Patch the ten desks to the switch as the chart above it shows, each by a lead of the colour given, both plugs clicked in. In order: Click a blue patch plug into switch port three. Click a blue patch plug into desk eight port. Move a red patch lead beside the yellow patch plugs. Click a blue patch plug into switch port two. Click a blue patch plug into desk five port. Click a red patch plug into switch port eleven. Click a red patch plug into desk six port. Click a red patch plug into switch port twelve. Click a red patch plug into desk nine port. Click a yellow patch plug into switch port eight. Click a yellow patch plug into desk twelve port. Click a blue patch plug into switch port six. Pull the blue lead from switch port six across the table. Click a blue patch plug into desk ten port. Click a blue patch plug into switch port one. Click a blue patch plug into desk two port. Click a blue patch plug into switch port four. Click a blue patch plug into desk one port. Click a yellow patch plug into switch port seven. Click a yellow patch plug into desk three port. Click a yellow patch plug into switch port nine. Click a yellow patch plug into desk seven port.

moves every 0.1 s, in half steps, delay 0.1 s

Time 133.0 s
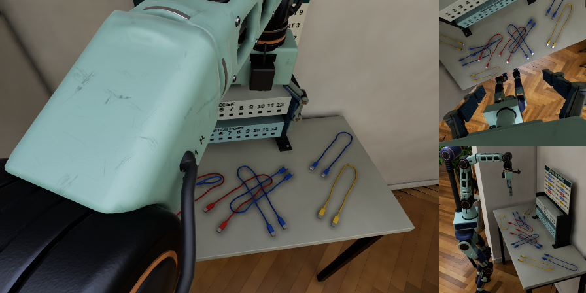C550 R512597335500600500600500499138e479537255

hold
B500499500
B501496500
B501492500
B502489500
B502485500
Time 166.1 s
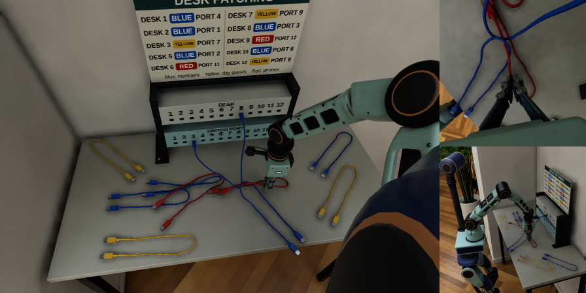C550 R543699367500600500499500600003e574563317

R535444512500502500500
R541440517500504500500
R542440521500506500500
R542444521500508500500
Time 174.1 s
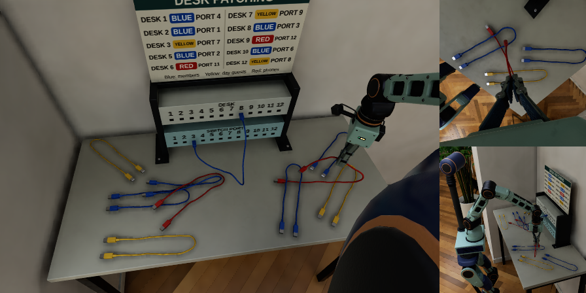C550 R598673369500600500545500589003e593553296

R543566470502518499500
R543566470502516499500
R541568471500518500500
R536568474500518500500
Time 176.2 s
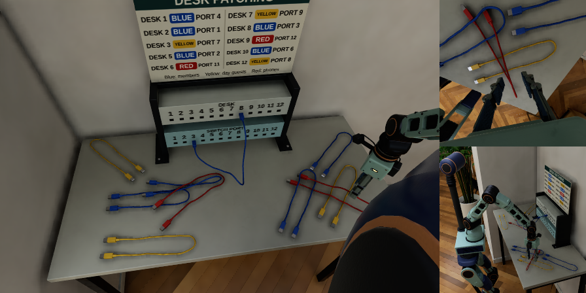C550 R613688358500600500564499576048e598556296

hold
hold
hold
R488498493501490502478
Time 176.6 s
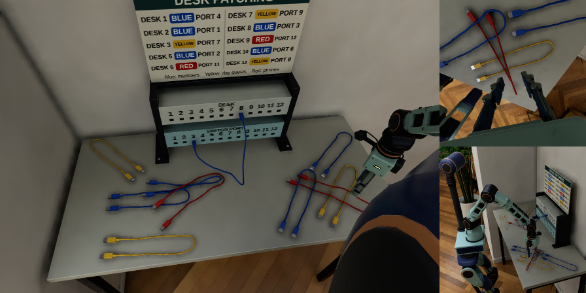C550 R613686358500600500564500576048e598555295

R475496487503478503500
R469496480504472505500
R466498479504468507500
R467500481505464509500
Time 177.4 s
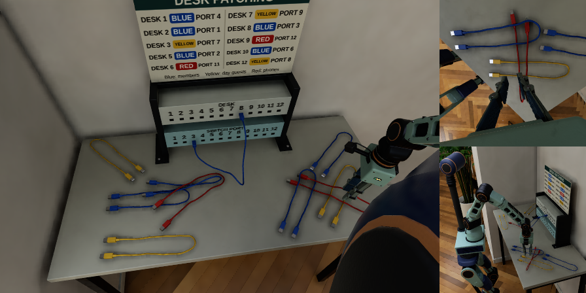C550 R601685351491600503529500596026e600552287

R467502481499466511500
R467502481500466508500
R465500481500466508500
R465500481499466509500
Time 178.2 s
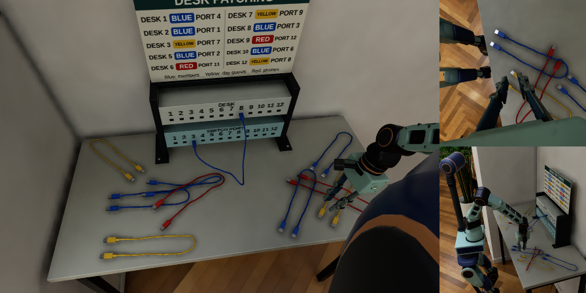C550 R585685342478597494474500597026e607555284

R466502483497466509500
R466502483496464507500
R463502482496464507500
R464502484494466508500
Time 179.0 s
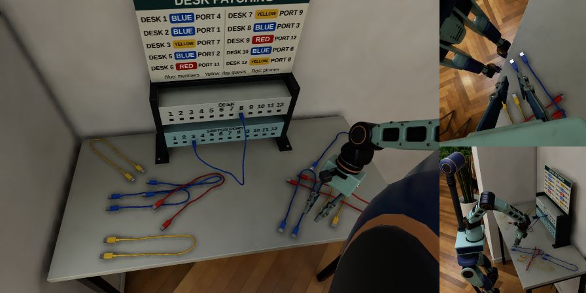C550 R569687334475593473426500567026e611563294

R471518488495472504500
R481526491497482503500
R486530494498490501500
R493518498500496500500
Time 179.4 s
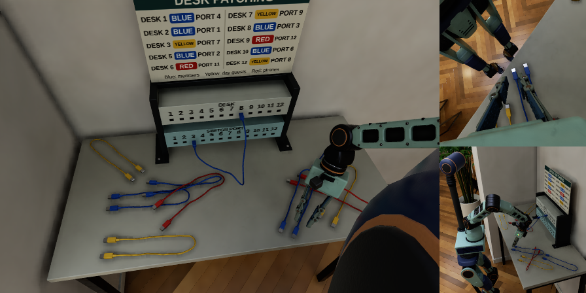C550 R563691332478591466415500553026e611567299

R498506499
hold
hold
R498520501
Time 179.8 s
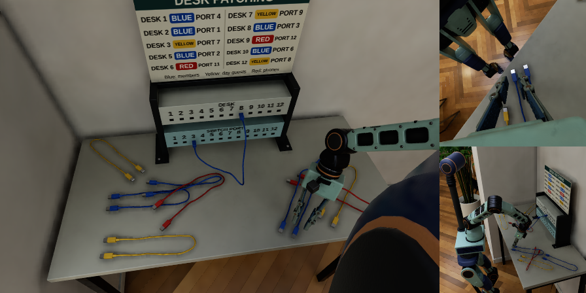C550 R563693331479591465414500552026e611569301

R496542501
R496550501
R498544501
R498530501
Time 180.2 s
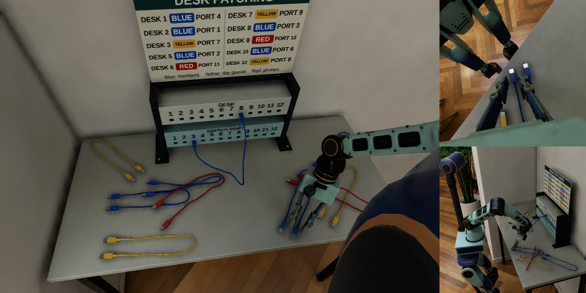C550 R562701331479591465414500552026e612573306

R500520500
R501510502
R501510502500500500490
R501510502500500500490
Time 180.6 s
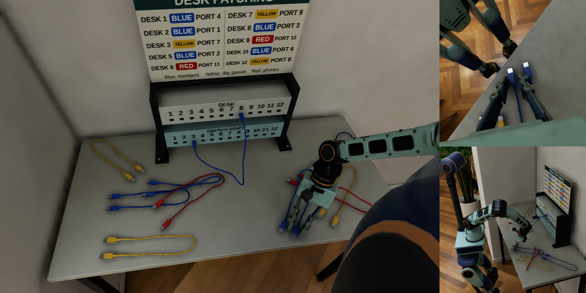C550 R562705331479591465414500552026e612576308

R500510500500500500490
hold
hold
hold
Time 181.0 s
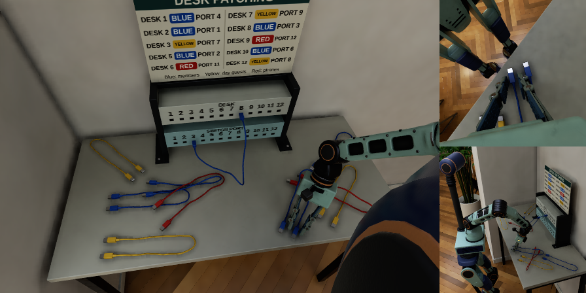C550 R562705331479591465414500552026e612576308

R502510499500500500478
hold
hold
R500508500
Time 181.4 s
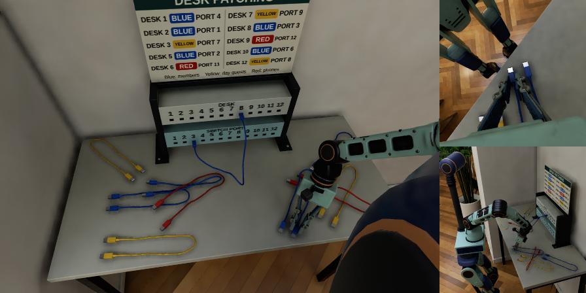C550 R562705331479591465414500552013e612576308

hold
hold
R501480502502504499500
R504452505502508499500
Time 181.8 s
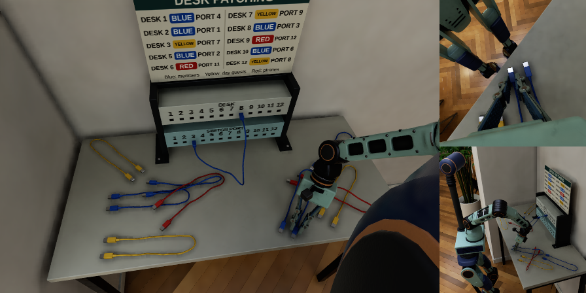C550 R562705331479591465414500552013e612576308

R506424513500518500500
R508412525498530501500
R511412536499536502500
R513418542499538502500
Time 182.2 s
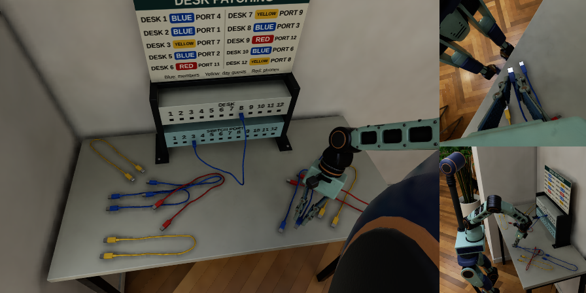C550 R563688336474592470425500566013e611564296

R514424546498538501500
R513426548498536501500
R513424550501538502500e492478473
R514424552501538502500e490480476
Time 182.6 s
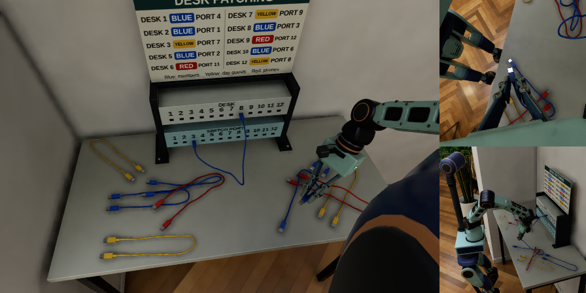C550 R566671346466591478446500584013e608558289

R512426553500538500500
R506430553498538501500
R498430555501538502500
R489434558501536502500
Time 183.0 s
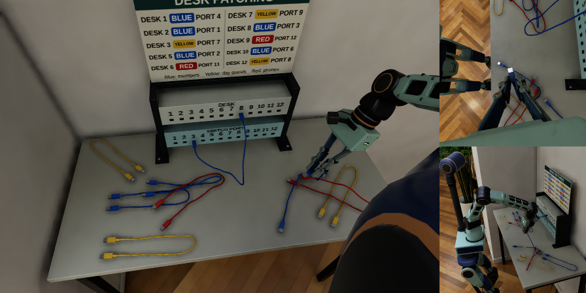C550 R568656356461591488470500595013e605554286

R470444557500536500500
R451458557500538500500
R434474552500538500500
R426488544502538501500
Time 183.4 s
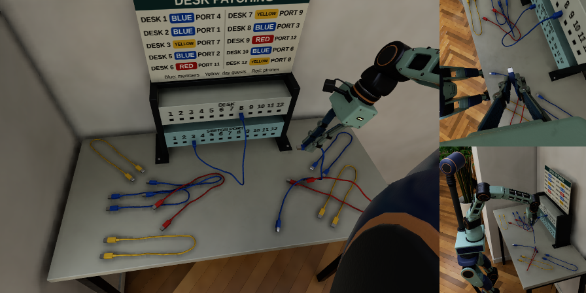C550 R560643370459591500502501600013e596550288

R419504535502538501500
R415514528502538501500
R415522522502536499500
R413528516502538499500
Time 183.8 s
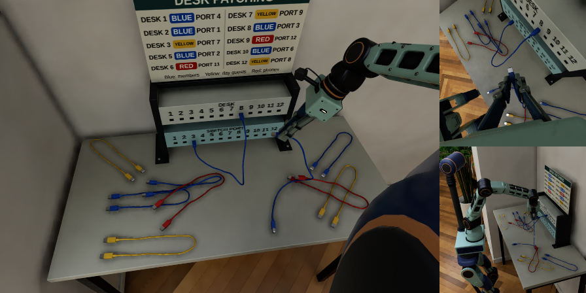C550 R542645378461591512530500595013e586547290

R414532514500538500500
R414534512501538502500
R413536510502538501500
R413536510502538499500
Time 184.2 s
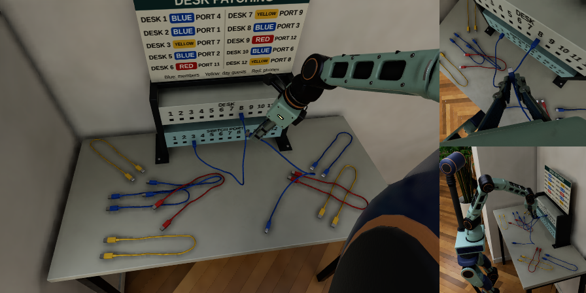C550 R525651380465591521553501585013e578546293

R413534510502538499500
R415534509502536499500
R414536507500536500500
R413536510500538500500
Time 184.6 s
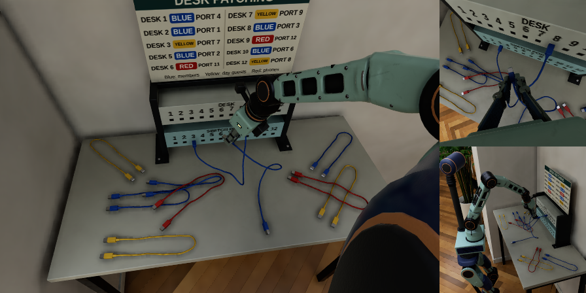C550 R504660383474591531577500564013e557547299

R414536512502538499500
R414536512502538499500
R416540511502538499500
R419544516502536499500
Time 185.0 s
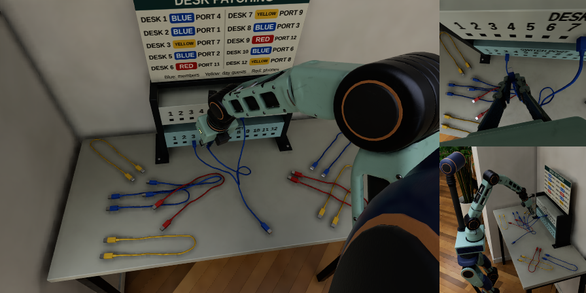C550 R485668385484591537592500539013e535553302

R427552522502534501500
R441556526501530502500
R463552528500520500500
R483544526502510499500
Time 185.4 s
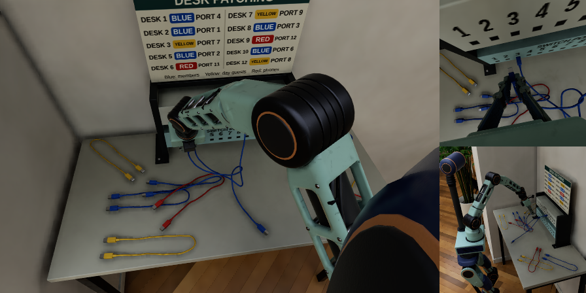C550 R471678389492591540598500518013e520562305

R495528518
R500512513
R501504510
R500504506
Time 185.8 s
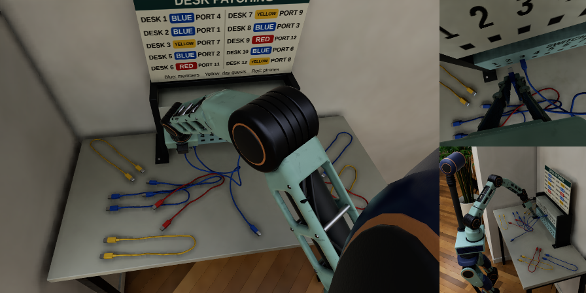C550 R469684394494591541599500514013e515568308

hold
R501500502
hold
R500500500
hold
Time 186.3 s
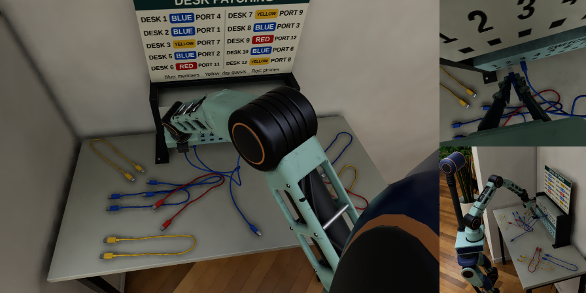C550 R469685395494591541599500514013e515569309

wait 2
R501500504498500501500
R502502506496500499500
R502506508
R500508508
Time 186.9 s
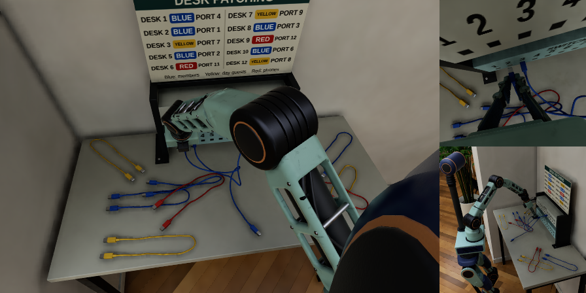C550 R469685395495592540599500514013e516570310

R498506507
R499504509
R500502508
R500502508
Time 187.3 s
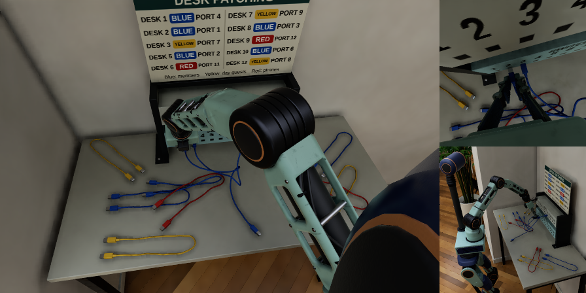C550 R469686397495592539599500514013e516571312

R499500511
R498498515
R498498520
R496498522
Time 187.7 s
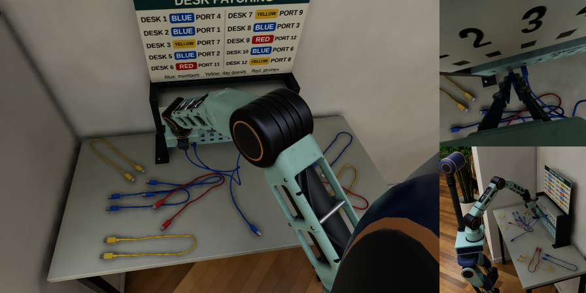C550 R469687399495592539599500514013e516573314

R497500526
R497500530
hold
hold
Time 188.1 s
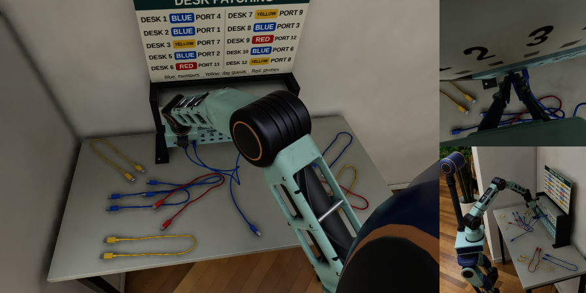C550 R468687401495593537599499514013e516575315

R498500513
R500500506
R500500500
R501498498
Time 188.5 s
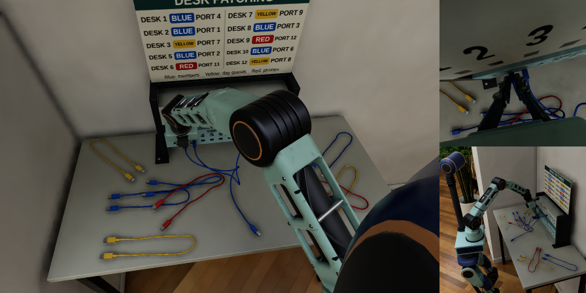C550 R468687401495592539599500514013e516574314

R501498498
hold
R501498498
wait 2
R501498496
R502498493
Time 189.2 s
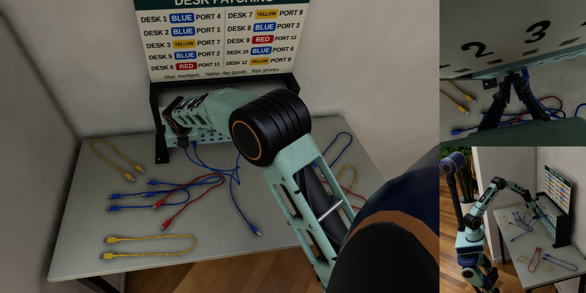C550 R468687400495592539599500514013e516573314

hold
hold
R502498493500502500511
hold
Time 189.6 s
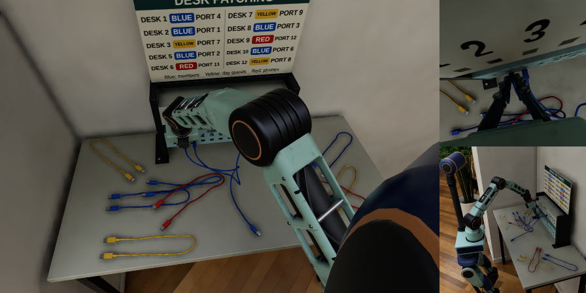C550 R468687400494591540599500514013e516573313

hold
hold
R500490494498502499500
R502468480498506499500
